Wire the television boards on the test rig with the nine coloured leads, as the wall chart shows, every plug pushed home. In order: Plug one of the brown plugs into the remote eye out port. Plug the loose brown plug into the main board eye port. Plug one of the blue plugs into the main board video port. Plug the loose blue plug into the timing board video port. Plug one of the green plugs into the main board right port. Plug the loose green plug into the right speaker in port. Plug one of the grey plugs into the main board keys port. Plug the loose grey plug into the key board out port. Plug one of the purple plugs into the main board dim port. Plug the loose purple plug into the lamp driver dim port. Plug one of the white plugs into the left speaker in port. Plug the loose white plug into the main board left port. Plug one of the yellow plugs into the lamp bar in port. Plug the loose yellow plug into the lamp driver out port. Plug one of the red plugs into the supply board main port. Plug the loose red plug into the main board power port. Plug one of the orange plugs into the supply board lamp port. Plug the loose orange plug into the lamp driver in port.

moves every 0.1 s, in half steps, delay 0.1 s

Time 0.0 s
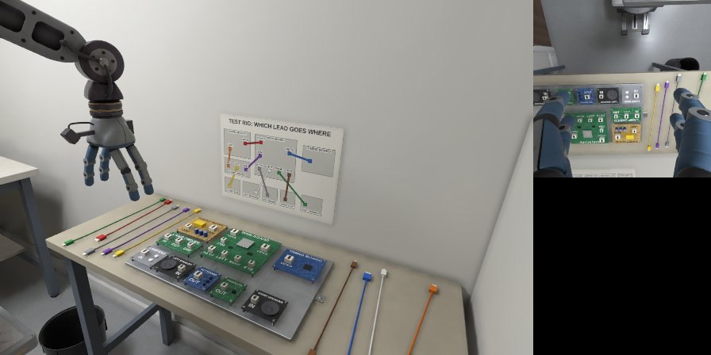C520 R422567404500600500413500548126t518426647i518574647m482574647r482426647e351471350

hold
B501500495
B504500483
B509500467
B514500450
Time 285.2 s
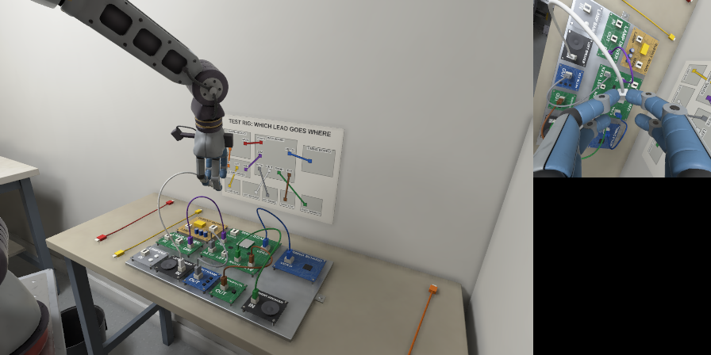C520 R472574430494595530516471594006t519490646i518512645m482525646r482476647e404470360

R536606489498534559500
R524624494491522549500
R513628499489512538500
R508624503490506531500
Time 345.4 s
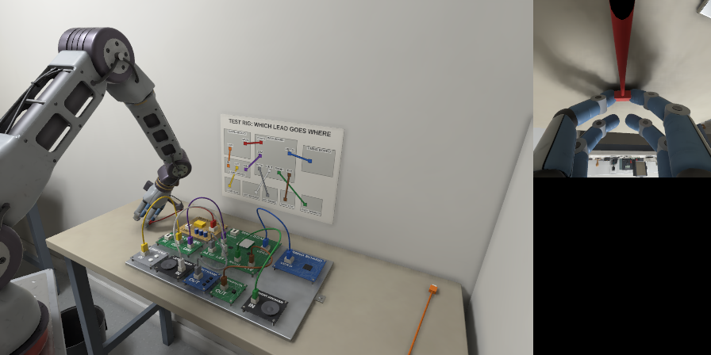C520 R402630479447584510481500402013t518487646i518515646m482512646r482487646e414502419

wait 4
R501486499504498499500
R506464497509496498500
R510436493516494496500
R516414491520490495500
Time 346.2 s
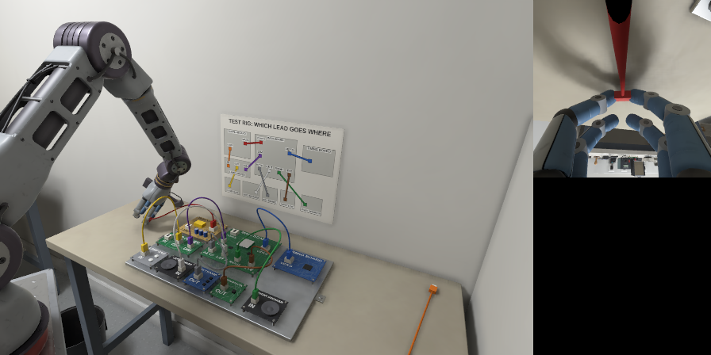C520 R402626479448584513483504402013t518487646i518515646m482512646r482487646e413500417

R520388487526486490500
R526372484532482487500
R538368476539474483500
R552378468543464479500
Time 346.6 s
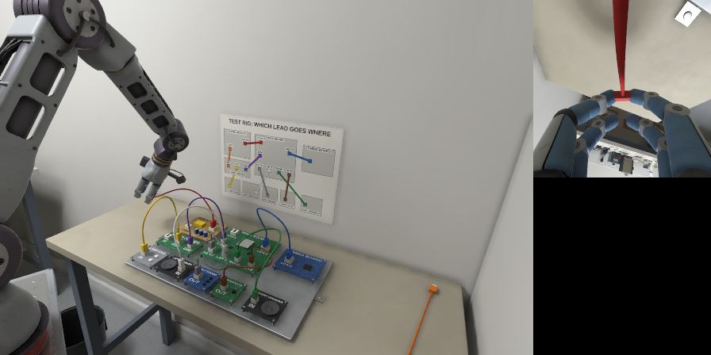C520 R407603476452584524494524403013t518487646i518515646m482512646r482487646e410486401

R571400459546452471500
R585422451545442466500
R593446447544438465500
R596458447541436465500
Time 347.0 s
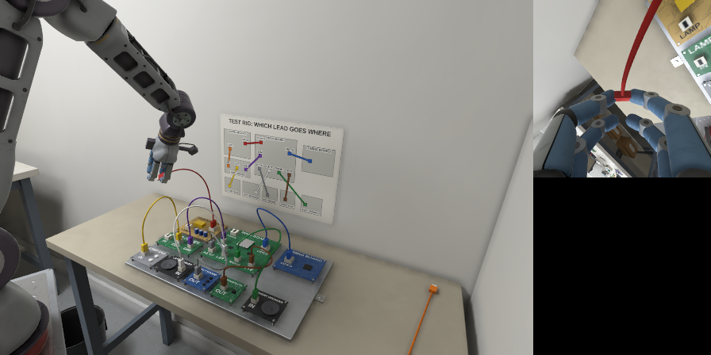C520 R422584468459584536533550420013t518487646i518515646m482512646r482487646e407476382

R594470451538436462500
R592472458537434460500
R588478465536432459500
R588484471534430458500
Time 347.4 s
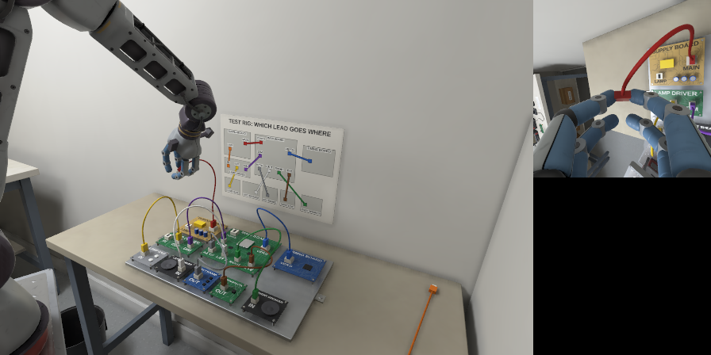C520 R441577459463583541574553459013t518487646i518515646m482512646r482487646e410474374

R584490479534428458500
R583494486531426457500
R581498493531424457500
R581500499531422457500
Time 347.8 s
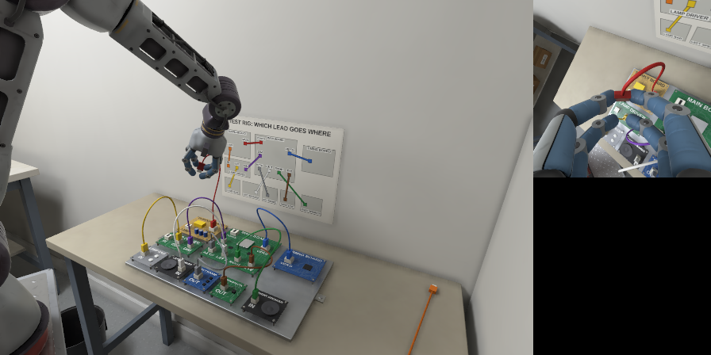C520 R458575455467584543594531513013t518487646i518515646m482512646r482487646e416475373

R579504503531420457500
R576510506529420457500
R572538507527422464500
R563572507519428474500
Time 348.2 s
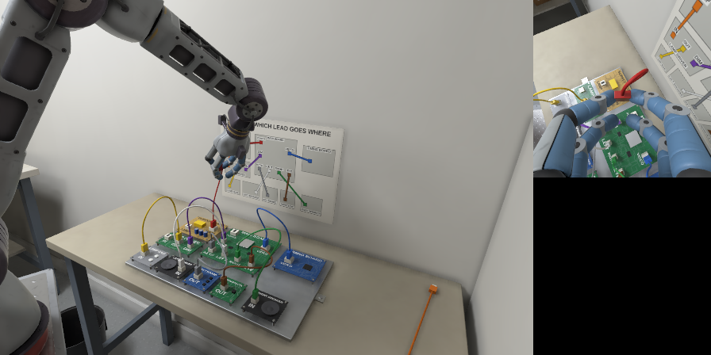C520 R474576456467584543576497564013t518487646i518515646m482512646r482487646e426480377

R546610506510450491500
R524628505500470503500
R511634503494486511500
R506622503492492512500
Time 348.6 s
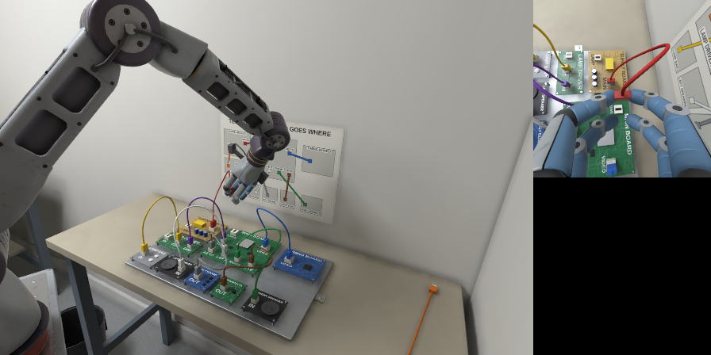C520 R482599457459584535552490585013t518487646i518515646m482512646r482487646e441493386

R503602503494496511500
R503580503494496508500
R501554501
R501534501497498503500
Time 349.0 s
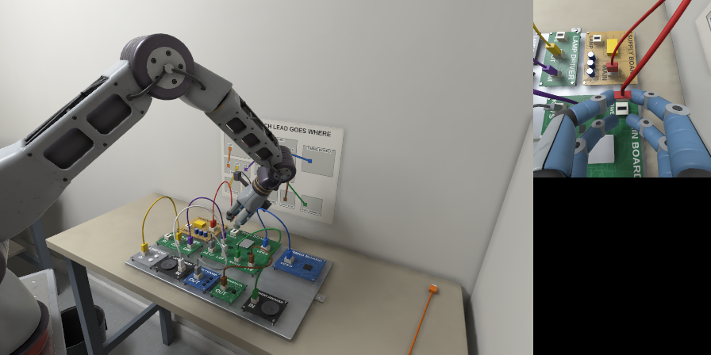C520 R482618457451582530549497587013t518487646i518515646m482512646r482487646e452506394

R500514500
R500506500
hold
hold
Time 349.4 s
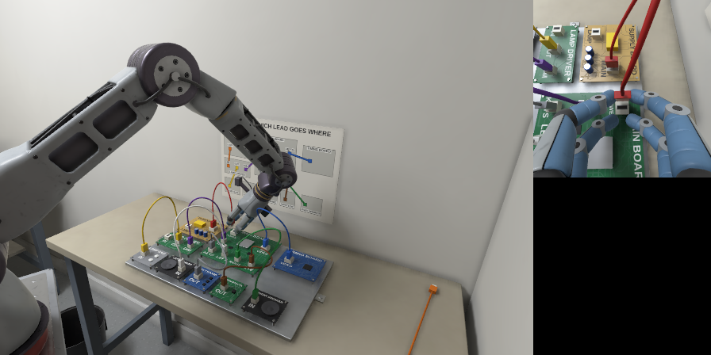C520 R483621457450582529549498587013t518487646i518515646m482512646r482487646e454509396

hold
R504502496
R509506495501500499500
R512508492
R510508493
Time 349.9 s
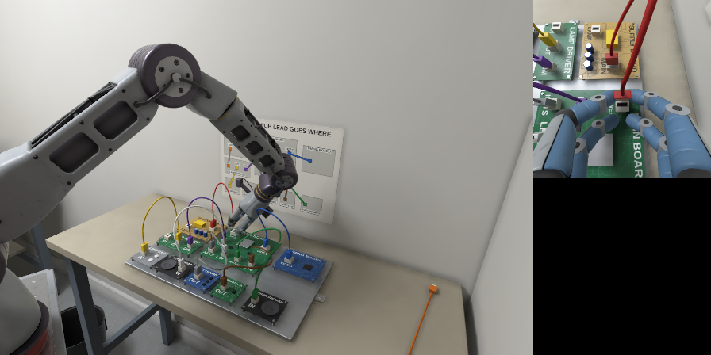C520 R484622456451582529549498587013t518487646i518515646m482512646r482487646e454510395

R507508496
R501508499
R500508500
R500508500499502499500
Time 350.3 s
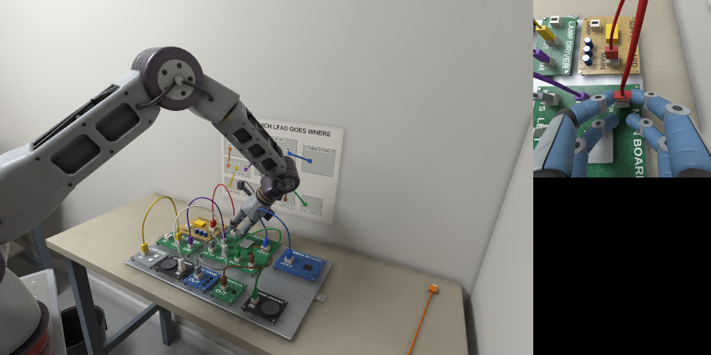C520 R485623456451582530549498587013t518487646i518515646m482512646r482487646e456511395

R500506500496502493500
R500504500492500486500
R500506500489500483500
R500508500489500483500
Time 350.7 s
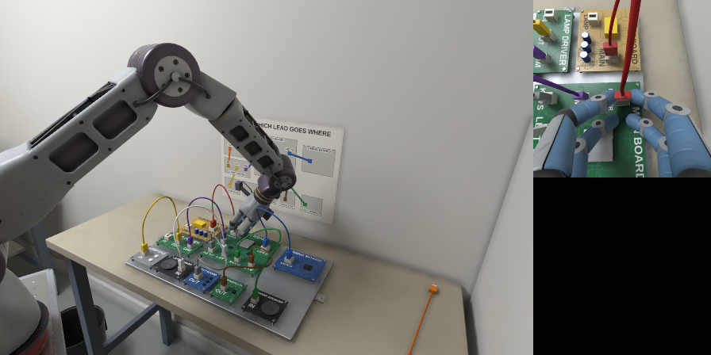C520 R485624456456586527549497587013t518487645i518516646m482512646r482487646e454510396

R497508500489500483500
R497510500488500481500
R499512499488500481500
R500514500488500481500
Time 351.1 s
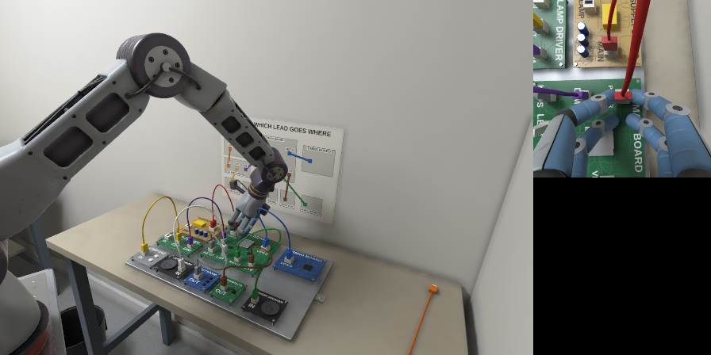C520 R485624456467592521549498587013t519487645i518516646m482512646r482487646e450506397

R500514500489500483500
R499516501491500484500
R497514500
R500516500r500499501
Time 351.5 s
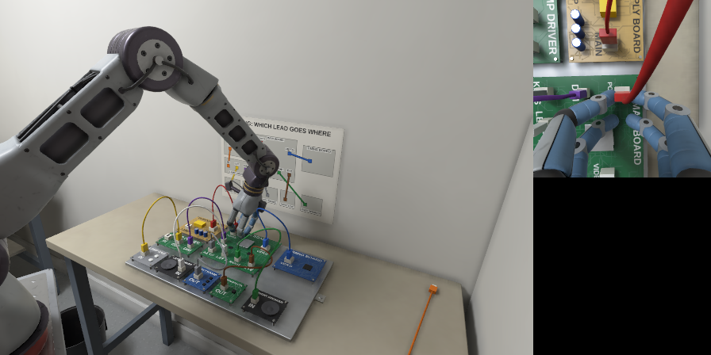C520 R485625455476596516549497587013t519487645i518516646m482512646r482487646e446503398

R500518500
R500520500r500498502
R500520500r500496503
R500522500r500495503
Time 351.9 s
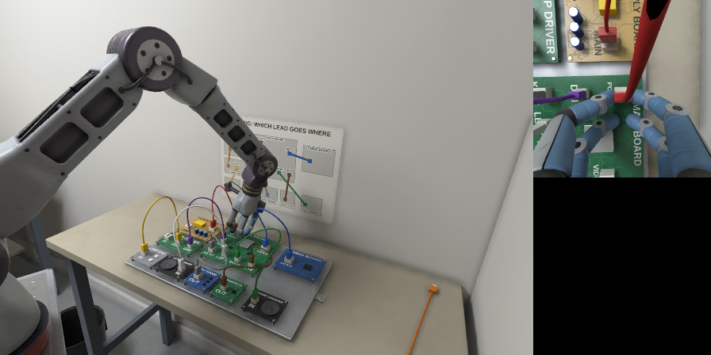C520 R485626455477596516549497587013t519487645i518516646m482512646r482488646e445503398

R500524500
R500526500r500498500
R500528500499500499500r500497500
R500524500r500495501
R499514499m500501501r500494502
R499504499m500502502r500493503
R499504499m500502501r500493504
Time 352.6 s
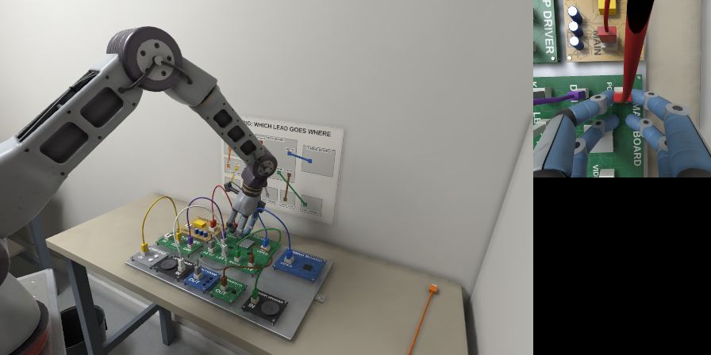C520 R485626456477596516549497587013t519487645i518515645m482512646r482488646e445503398

R499504499
Rm500499500r500502500
Rr500502499
Rm500499499r500503498
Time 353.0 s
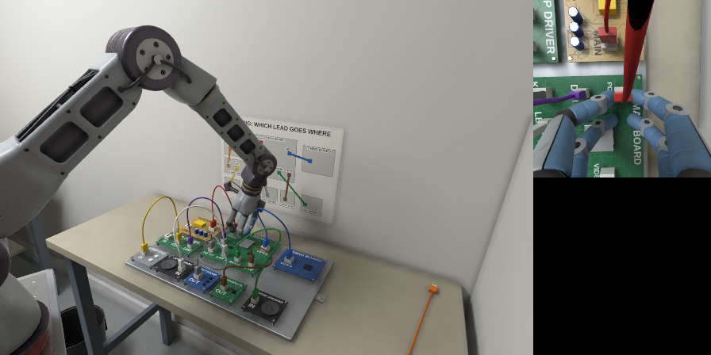C520 R485625455478596515549497587013t518487645i518515646m482514647r482486647e445503398

Rt500518492i500473487r500501499
Rt500499500i500499500m500501500r500499501
Ri500500501m500502501r500497501
Rt500499500m500502501
Ri500500499m500503501r500496501
